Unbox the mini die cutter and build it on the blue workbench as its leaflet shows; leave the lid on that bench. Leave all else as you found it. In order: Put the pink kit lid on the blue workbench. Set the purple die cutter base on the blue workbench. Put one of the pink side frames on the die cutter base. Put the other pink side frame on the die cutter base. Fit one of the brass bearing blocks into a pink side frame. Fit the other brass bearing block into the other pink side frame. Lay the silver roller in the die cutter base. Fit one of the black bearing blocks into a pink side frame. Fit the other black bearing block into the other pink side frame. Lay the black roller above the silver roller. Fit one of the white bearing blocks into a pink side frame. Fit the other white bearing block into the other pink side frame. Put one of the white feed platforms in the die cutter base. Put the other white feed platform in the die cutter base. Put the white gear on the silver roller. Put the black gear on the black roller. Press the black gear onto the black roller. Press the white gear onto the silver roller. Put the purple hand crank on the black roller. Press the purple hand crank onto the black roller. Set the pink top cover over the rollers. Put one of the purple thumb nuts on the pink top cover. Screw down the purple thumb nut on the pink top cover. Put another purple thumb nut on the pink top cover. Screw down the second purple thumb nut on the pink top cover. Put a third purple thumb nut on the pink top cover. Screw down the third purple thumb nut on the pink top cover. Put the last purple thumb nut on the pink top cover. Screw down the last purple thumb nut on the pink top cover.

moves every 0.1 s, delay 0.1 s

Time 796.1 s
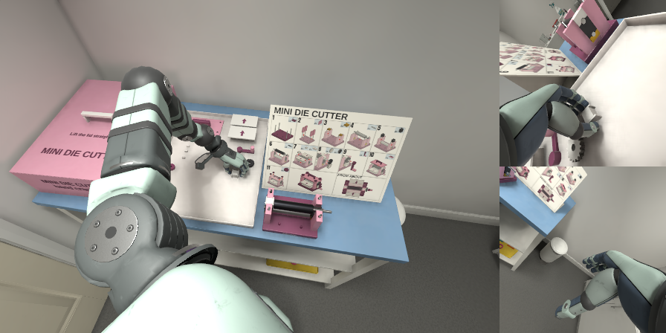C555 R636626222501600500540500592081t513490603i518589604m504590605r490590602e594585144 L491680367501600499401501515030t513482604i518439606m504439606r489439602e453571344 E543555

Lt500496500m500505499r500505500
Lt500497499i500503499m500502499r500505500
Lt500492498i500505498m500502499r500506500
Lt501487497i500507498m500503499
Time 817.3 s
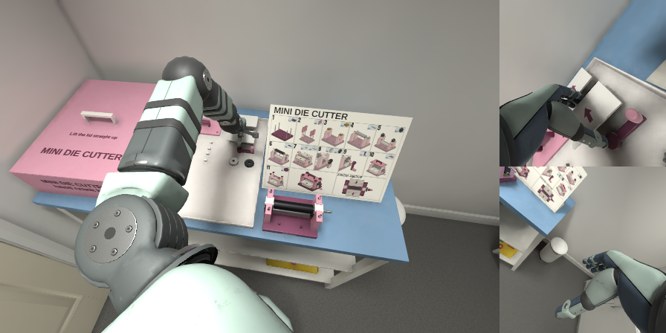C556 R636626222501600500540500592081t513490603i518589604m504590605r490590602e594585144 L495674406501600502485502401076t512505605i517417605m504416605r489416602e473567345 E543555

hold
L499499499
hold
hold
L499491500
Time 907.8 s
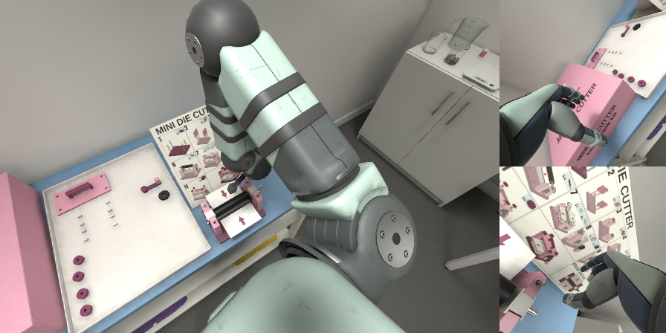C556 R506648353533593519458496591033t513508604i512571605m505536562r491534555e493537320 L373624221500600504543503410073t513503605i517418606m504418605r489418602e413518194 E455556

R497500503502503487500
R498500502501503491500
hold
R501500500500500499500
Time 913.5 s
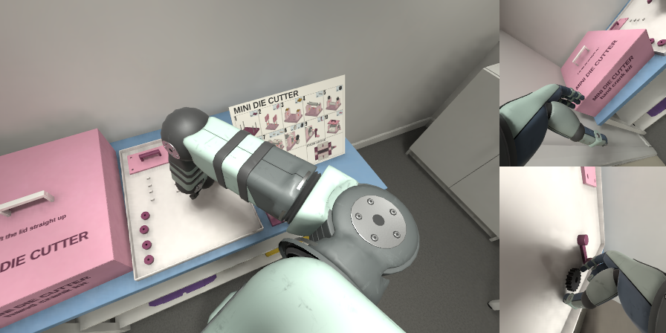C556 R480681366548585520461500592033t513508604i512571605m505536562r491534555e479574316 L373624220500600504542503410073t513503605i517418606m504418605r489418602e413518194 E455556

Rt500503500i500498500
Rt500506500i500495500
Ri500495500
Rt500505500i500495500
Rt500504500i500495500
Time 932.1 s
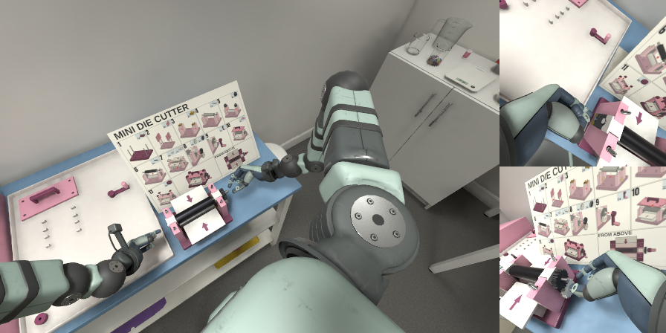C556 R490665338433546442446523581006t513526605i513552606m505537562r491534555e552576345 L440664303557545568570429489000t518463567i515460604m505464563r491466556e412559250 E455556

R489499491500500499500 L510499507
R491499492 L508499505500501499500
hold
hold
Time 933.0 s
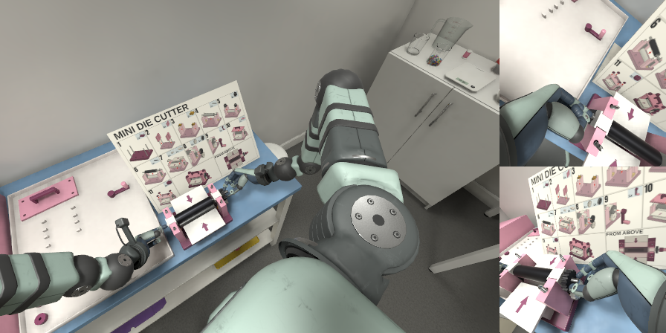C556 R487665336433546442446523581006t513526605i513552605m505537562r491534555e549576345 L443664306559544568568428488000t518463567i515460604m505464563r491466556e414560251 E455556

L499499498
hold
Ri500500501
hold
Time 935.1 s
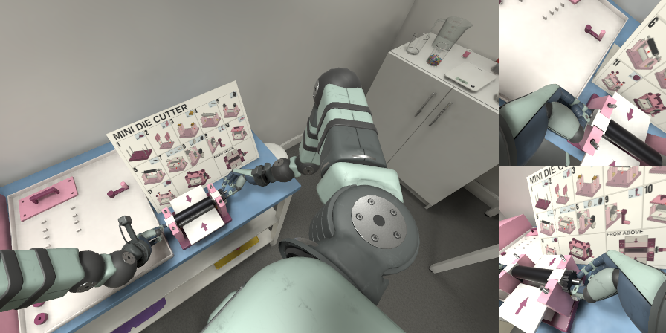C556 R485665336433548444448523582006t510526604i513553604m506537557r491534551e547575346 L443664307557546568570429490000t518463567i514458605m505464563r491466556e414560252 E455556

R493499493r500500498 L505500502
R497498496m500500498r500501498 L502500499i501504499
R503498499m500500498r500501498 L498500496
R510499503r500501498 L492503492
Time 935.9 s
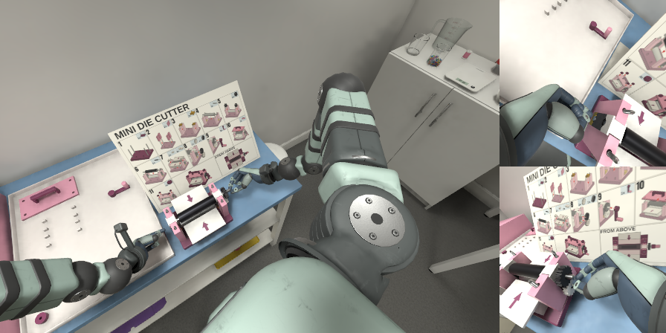C556 R491669338433547442447524581000t513535602i514546603m506538552r491536547e551580345 L441670305559544568568428488000t518463568i515461604m505464563r491466556e412566251 E455556

R494516495i499506502r500499505 L506510503
R492508493
R495501495r500499505
Rm500500502 L500500498
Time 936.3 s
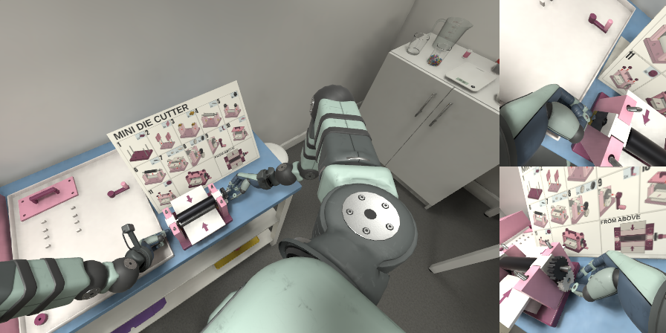C556 R489673337433546442446524581005t513527604i513552605m506537558r491534553e548584344 L443673305558544568568428488000t518463568i514460605m505464563r491466556e413568252 E455556

hold
L500499499
R502494500m499500502 L499493498
R504487502 L498485497
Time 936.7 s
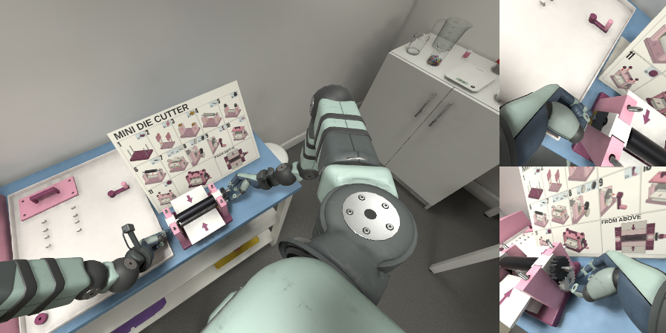C556 R489673337433547442446524581005t513526604i513552605m506537560r492534556e548583344 L443672305558544568568428488000t518463568i514460605m505464563r491466556e413568251 E455556

R505483503m500500502 L497482496
R506482502 L497485496
R505491501m500500501 L498496497
R502506501 L499510498
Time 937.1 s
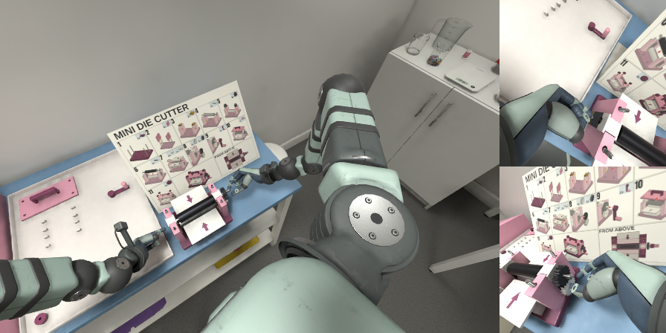C556 R491667339433547442447523581005t513526604i513552605m505536562r492534556e551578345 L442667305558544568568428488000t518463568i514460605m505464563r491466556e412563250 E455556

R499516499 L502517501
R496517497 L505515504
R492512494 L505508503
R489505491 L503502500
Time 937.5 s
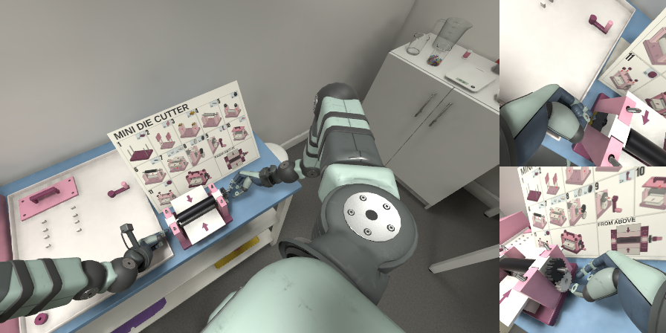C557 R489673337433546442446524581005t513526604i513552605m505536562r492534556e549584344 L443673306558544568568428488000t518463568i514460605m505464563r491466556e413568251 E455556

R491500492 L501500498
hold
hold
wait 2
Rt500499500
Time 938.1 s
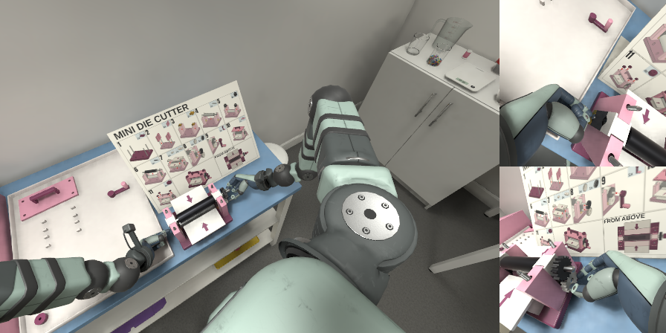C556 R487674336433547442447524581006t513526604i513552605m505536562r492534556e547585345 L443673306558544568568428488000t518463568i514460605m505464563r491466556e413569252 E455556

hold
R499499499
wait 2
R499499498i500501501
R498499497 L501499500
R495499495t500500501 L504499501
R493499494 L506499502
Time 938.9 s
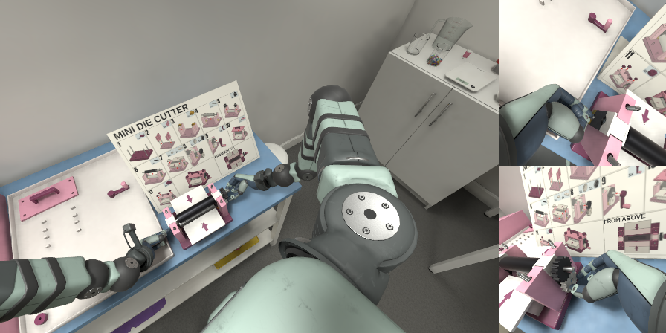C556 R486674336433547443447524581006t512526604i513552606m505536562r492534556e547585345 L444673306558544568568428488000t518463568i514460605m505464563r491466556e413569252 E455556

R492499493i499502500 L506500503
R490499491 L508500504
R488499490 L510500505
R487499489t502501500 L512500506
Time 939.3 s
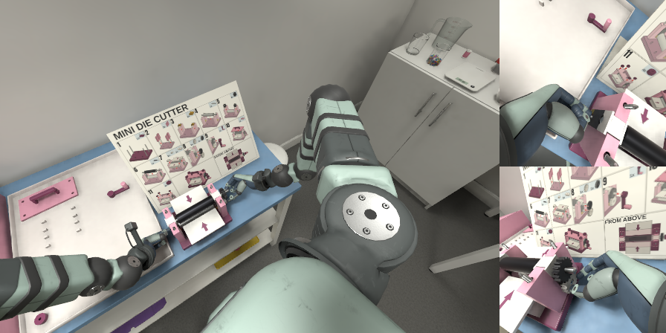C556 R486674336433548443447523582006t511525605i513551605m505537562r492534556e546584345 L444673307557545568569429489000t518463568i514459605m505464563r491466556e414569253 E455556

R485500488t503501500i499503501 L514500507
R484500487 L514500508i500502499
Rt504501500i499504501 L515500508
hold
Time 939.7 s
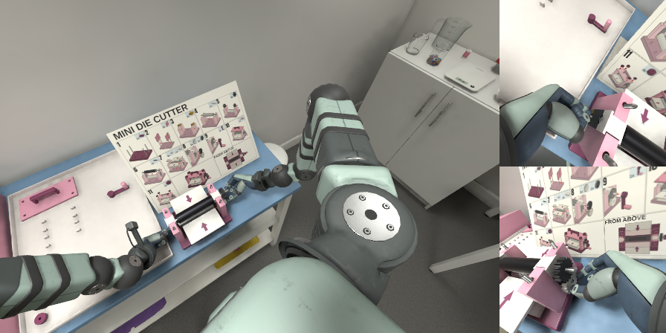C556 R485673336433548444448523582006t511525605i513552605m505537562r492534556e545584345 L443673307556546568570429490000t518463568i514458605m505464563r491466556e414569253 E455556

Li501504499
Rt505502499 Li501503499
Ri499504501
Rt506502499
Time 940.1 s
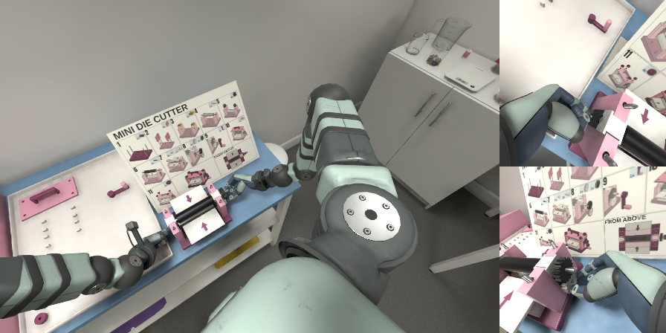C556 R485674336433548444448523582006t511525604i513552605m505537562r492534556e545584345 L443673307556546568570429490000t518463568i515459605m505464563r491466556e414569253 E455556

R485499488t506498500i499509501 L513500507i500501499
R489499490t506494500i499513501 L510499505
R493499493t506489501i499518501 L506499502
R496499496t506487501i500519501 L503499500
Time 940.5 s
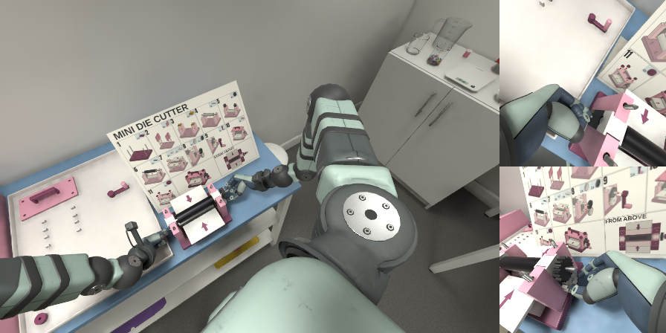C556 R486674335433548443447524582010t512524603i513557605m505537562r492534556e546584345 L444673307557545568569428489000t518463568i514460605m505464563r491466556e414569252 E455556

R501499500t506486501i500513500 L499500496
R509499503500500501500t507489501i500498500 L493499492
R515499505t506491501i500493500 L489499489i499500500
R516499507t498500500 L487499489i500499500
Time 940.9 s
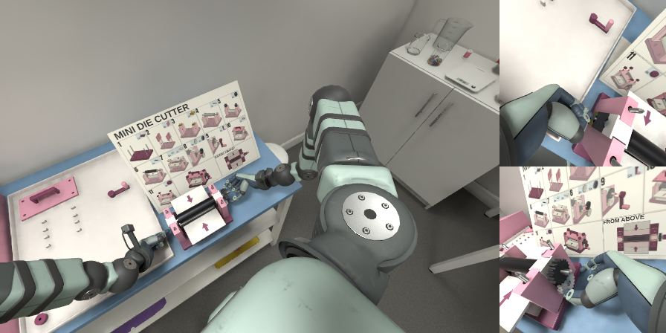C556 R489673337433547442446523581028t518511604i512566605m505537562r492534556e549584344 L442673304558544568568428488000t518463568i515462604m505464563r491466556e412569250 E455556

R512499506t495504500 L489499492
R506500503t495506500 L494499496
Ri500499500
hold
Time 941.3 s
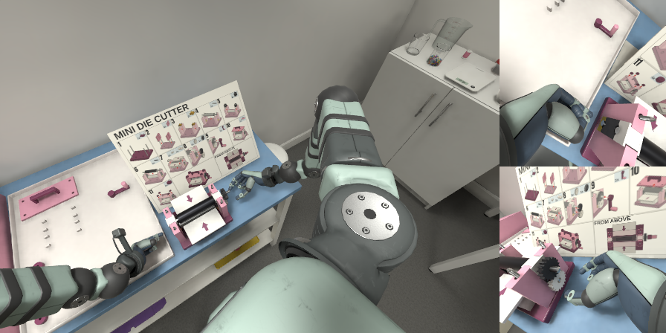C556 R492674339433547442447523581022t513515604i513563605m505536562r492534556e551584344 L439673303558544568568428488000t518464568i515463604m505464563r491466556e410568249 E455556

R500499499
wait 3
L501500499
hold
hold
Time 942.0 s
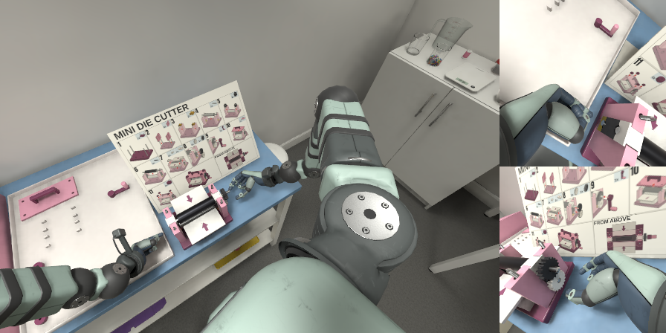C556 R492674339433547443447523581021t513516604i513563605m505536562r492534556e551584344 L439673303558544568568428488000t518464568i515463604m505464563r491466556e410568249 E455556

hold
R500496499503501497500 L494495491500503503500
R500493499507503494500 L487489483499506506500
R500489499510504491500 L480484476499510509500
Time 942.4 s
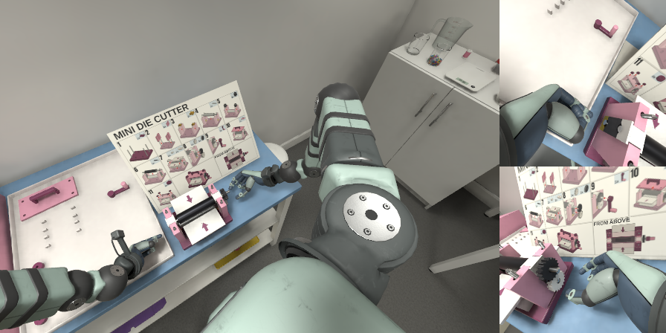C557 R492673339434552446449521583021t513516604i513563605m505536562r492534556e550581344 L436671299559547565571431486000t518464568i515463604m505464563r491466556e409565247 E455556

R500487500512505489500 L477481470498512511500
R500486500513506488500 L475479467498513513500
R501487500513506487500 L474479467498513513500
R501487500513506487500 L475479467498514513500
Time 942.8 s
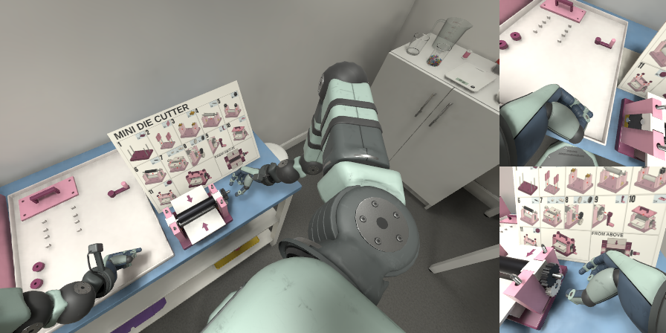C556 R493668341441572463460513591021t513516604i513563605m505536562r492534556e549569346 L426663286560560552579444473000t518464568i515463604m505464563r491466556e406553241 E455556

R500487500513506487500 L475479467498514513500
R499487500513506487500 L475479467498513512500
R499487500513506487500 L475479467498513512500
R500488500512506486500 L476480467497514513500e501477482
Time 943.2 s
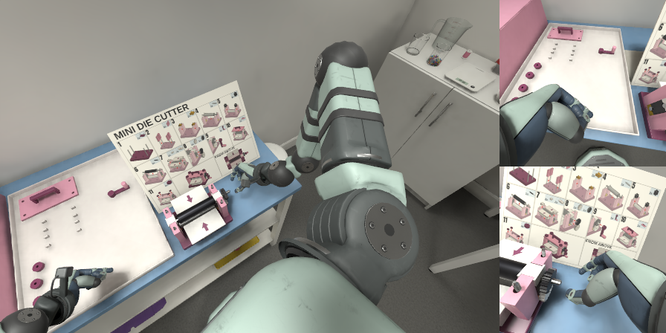C556 R493663343454587483470502595021t513516604i513563605m505536562r492534556e544561345 L414654272557573538581459459000t518464568i515463604m505464563r491466556e405542232 E455556

R499488500511506486500 L477480468497514513500e503478483
R499490500509505488500e458473492 L480483473498511511500e502483484
R500492499506504489500e451472487 L483487477499509508500e501487485
R500493499504504490500e449474484 L485488479499508507500
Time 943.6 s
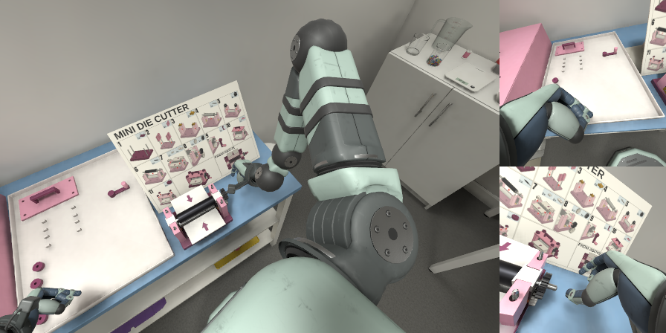C556 R493659343471596498476495597021t513516604i513563605m505536562r492534556e528550342 L405648261550583527579470446000t518464568i515463604m505464563r491466556e406533224 E455556

R501492501503504489500e444479478 L485487478498509508500
R501491502502504487500e446484475 L484485477498510509500
R501490503502505485500 L482484474498510510500
R501490504501506483500 L480482471498511511500
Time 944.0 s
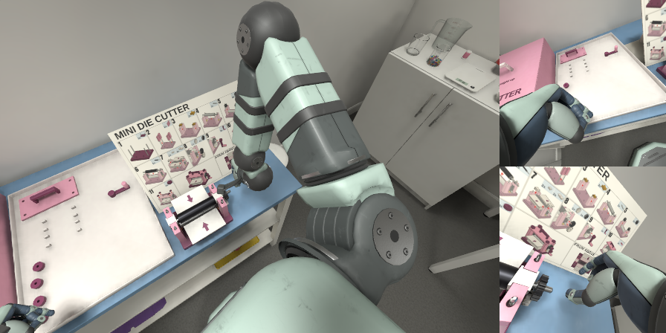C556 R494656345488599503480495598021t513516604i513563605m505536562r492534556e507542333 L398642251541589518574479436000t518464568i515463604m505464563r491466556e408528218 E455556

R500489504501507482500 L478480469498513512500
R500489503501507481500 L477479468498514513500
R500489503500507481500 L477480467497513513500
R500489503500506481500 L478480467497513513500
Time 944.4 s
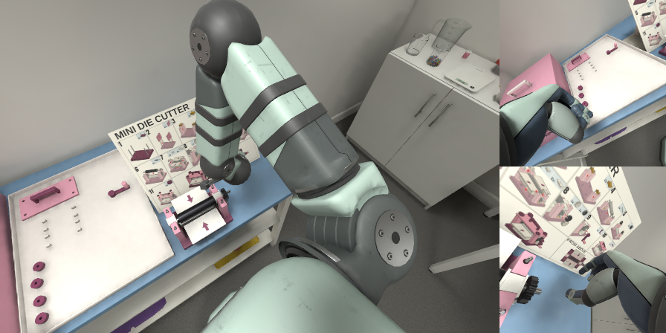C556 R494651347516599504489498599021t513516604i513563605m505536562r492534556e495538322 L387634237526596508563490423000t518464568i515463604m505464563r491466556e410522209 E455556

R501490503500506481500 L478480468497514513500
R501491503500506482500 L478480469498513513500
R501491503500506483500 L480482470498512512500
R501493503500504486500 L484485475498510510500
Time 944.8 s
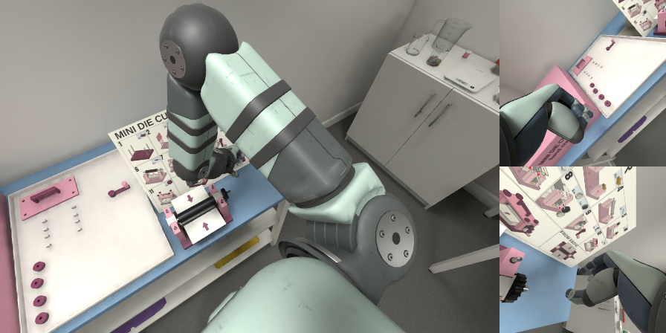C556 R495646348542591501498500600021t513516604i513563605m505536562r492534556e489537315 L376626223509600502548497412000t518464568i515463604m505464563r491466556e413518201 E455556

R501495502500503490500 L489489483498507507500
R501497501499502495500 L496494492
L500498498500501501500
R502500501500500500500 L502499500
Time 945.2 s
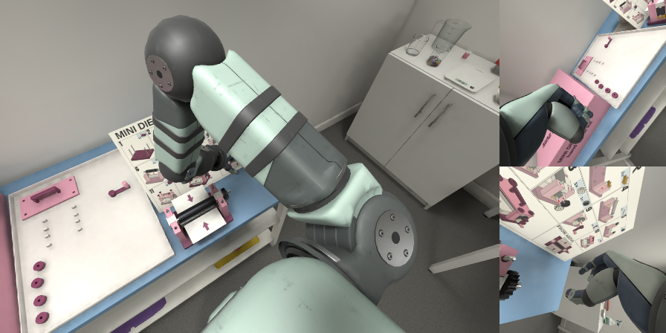C556 R495645349550587499501500600021t513516604i513563605m505536562r492534556e487538313 L373623219502600500542499409000t518464568i515463604m505464563r491466556e413517198 E455556

hold
hold
hold
R502500500 L502499501
R503501500
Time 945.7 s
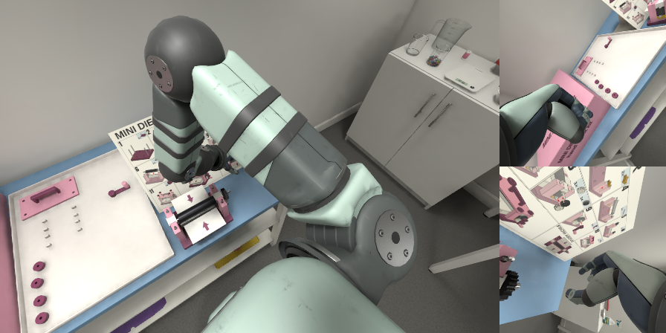C556 R495645349550587500500500600021t513516604i513563605m505536562r492534556e486539313 L373623219502600500542499409000t518464568i515463604m505464563r491466556e413517198 E455556

hold
hold
hold
B500500501
B502502507
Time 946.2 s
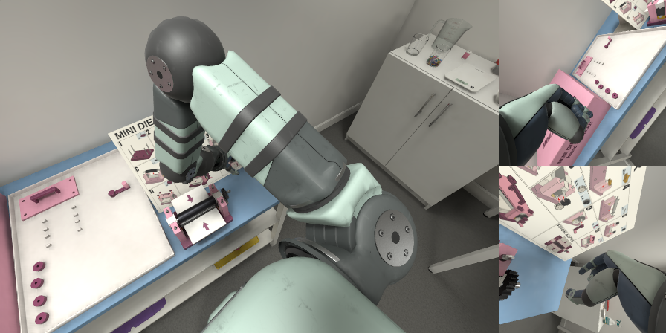C556 R495645349550587500500500600021t513516604i513563605m505536562r492534556e486539313 L373623219502600500542499409000t518464568i515463604m505464563r491466556e413517198 E455556

B506504519
B510508533
B513511546
B516514556
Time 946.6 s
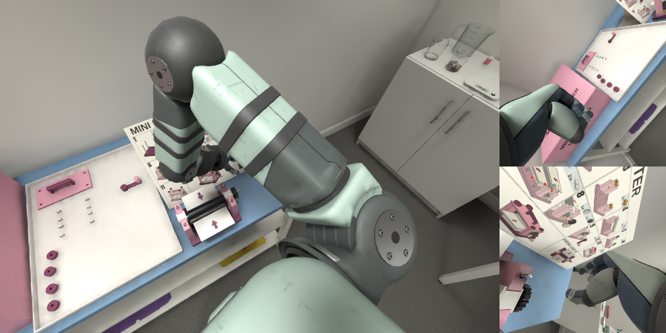C556 R495645349550587500500500600021t513516604i513563605m505536562r492534556e485539313 L372623219502600500542499409000t518464568i515463604m505464563r491466556e412517198 E455556

B519516564
B521517570
B521518574
B521519576
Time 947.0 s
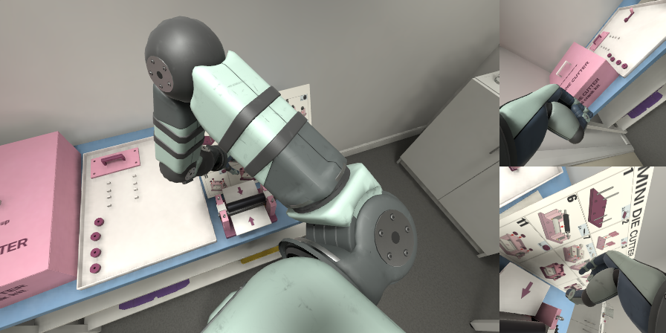C556 R495645349550587500500500600021t513516604i513563605m505536562r492534556e486539313 L373623219502600500542499409000t518464568i515463604m505464563r491466556e413517198 E455556

B520518573
B519517568
B518515562
B515512553
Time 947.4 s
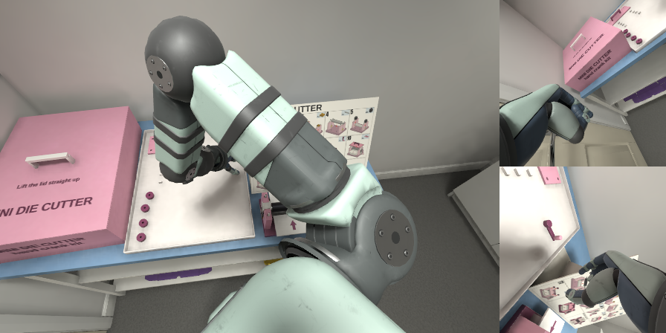C556 R496645349550586500500500600021t513516604i513563605m505536562r492534556e487539313 L373624219503600500542499409000t518464568i515463604m505464563r491466556e414517198 E455556

R503500501 B512509541
B508507528
B504504514
hold
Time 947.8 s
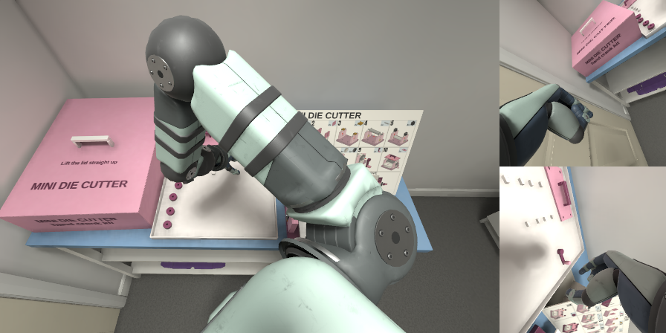C556 R496645349550586500500500600021t513516604i513563605m505536562r492534556e487539314 L373623219503600500542499409000t518464568i515463604m505464563r491466556e415517198 E455556

hold
hold
hold
hold
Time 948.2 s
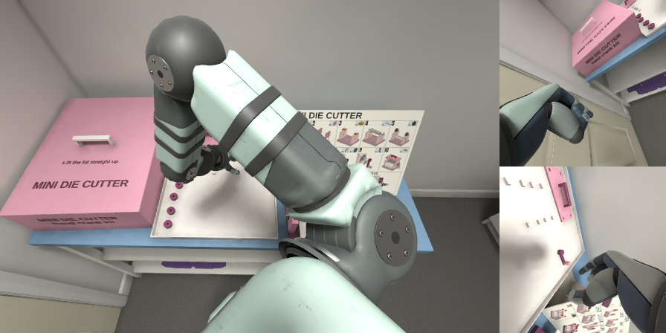C556 R495645349550587500500500600021t513516604i513563605m505536562r492534556e486539313 L373623219502600500542499409000t518464568i515463604m505464563r491466556e413517198 E455556

hold
hold
hold
hold
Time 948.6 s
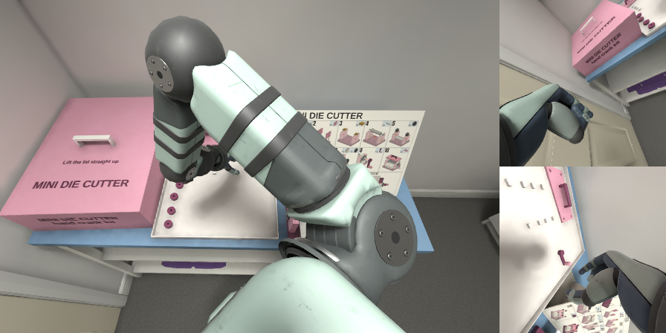C556 R495645349550587500500500600021t513516604i513563605m505536562r492534556e487539313 L373623219503600500542499409000t518464568i515463604m505464563r491466556e414517198 E455556

R502501501
R503506509
R505512518
R508518528
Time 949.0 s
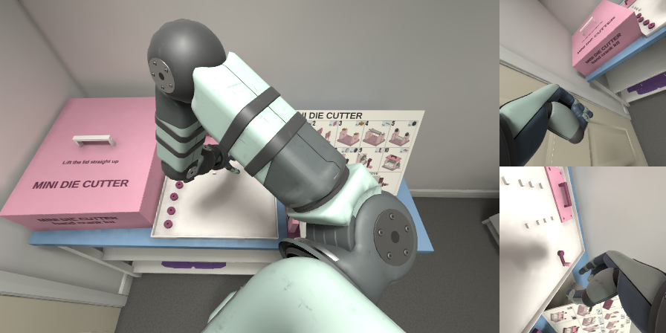C556 R496648353550586500500500600021t513516604i513563605m505536562r492534556e487541316 L373623219502600500542499409000t518464568i515463604m505464563r491466556e413517198 E455556

R511524535
R512526540
R512527541
R511526539
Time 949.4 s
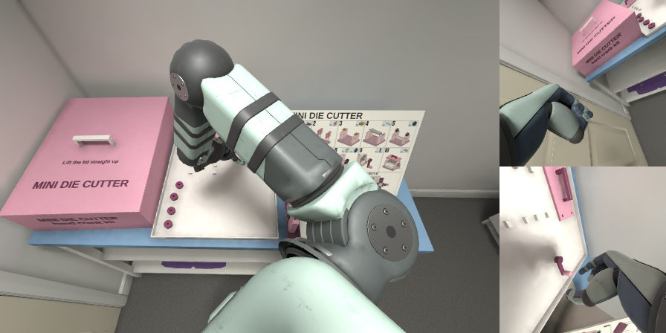C556 R500659369550586499500500600021t513516604i513563605m505536562r492534556e489553324 L373623219502600500542499409000t518464568i515463604m505464563r491466556e413517198 E455556

R510524535
R508518528
R506512520
R504506510
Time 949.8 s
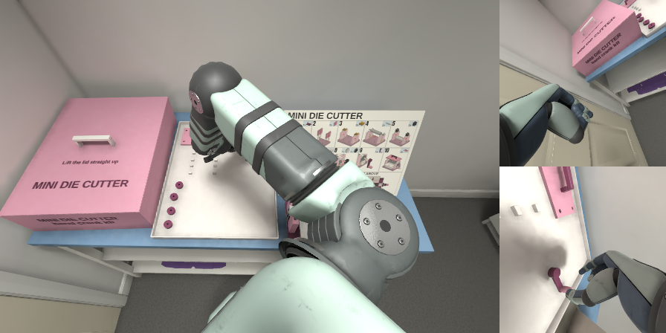C556 R503667382550586500500500600021t513516604i513563605m505536562r492534556e492563329 L373623219502600500542499409000t518464568i515463604m505464563r491466556e413517198 E455556

hold
hold
hold
hold
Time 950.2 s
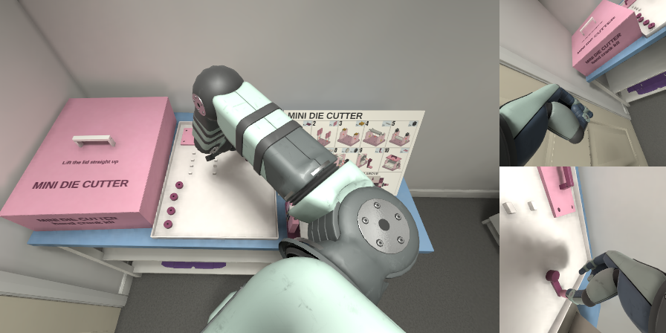C556 R504667382550586500500500600021t513516604i513563605m505536562r492534556e492564330 L373623219502600500542499409000t518464568i515463604m505464563r491466556e413517198 E455556

R500509499501501499500
R500519499501502498500
R501522499
R502519500
